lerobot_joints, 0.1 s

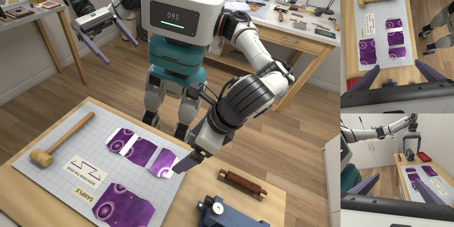R joints 24 50 5 136 -74 81 -9, 347 -117 1124, 21 85 -48, 94 -30 -13, 128. L joints 83 35 -58 63 -92 106 -65, 573 238 1040, -2 -29 -96, -100 6 0, 128. Torso joints 374. Base. Camera 847 256 1491, -63 -19 -75, -39 92 9
{"right_j1.pos": 24.4, "right_j2.pos": 49.8, "right_j3.pos": 4.7, "right_j4.pos": 135.9, "right_j5.pos": -73.6, "right_j6.pos": 80.6, "right_j7.pos": -8.6, "right_grip.pos": 100, "left_j1.pos": 83.3, "left_j2.pos": 34.8, "left_j3.pos": -57.6, "left_j4.pos": 63.2, "left_j5.pos": -92.4, "left_j6.pos": 106.2, "left_j7.pos": -64.9, "left_grip.pos": 100, "t1.pos": 374.3, "forward.pos": 0.0, "left.pos": 0.0, "turn_left.pos": 0.0}

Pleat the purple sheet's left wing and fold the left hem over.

{"right_j1.pos": 24.4, "right_j2.pos": 49.8, "right_j3.pos": 4.7, "right_j4.pos": 135.9, "right_j5.pos": -73.6, "right_j6.pos": 80.6, "right_j7.pos": -8.6, "right_grip.pos": 100, "left_j1.pos": 84.1, "left_j2.pos": 34.8, "left_j3.pos": -58.4, "left_j4.pos": 63.1, "left_j5.pos": -93.4, "left_j6.pos": 107.0, "left_j7.pos": -65.7, "left_grip.pos": 100, "t1.pos": 374.2, "forward.pos": 0.0, "left.pos": -0.1, "turn_left.pos": 0.0}
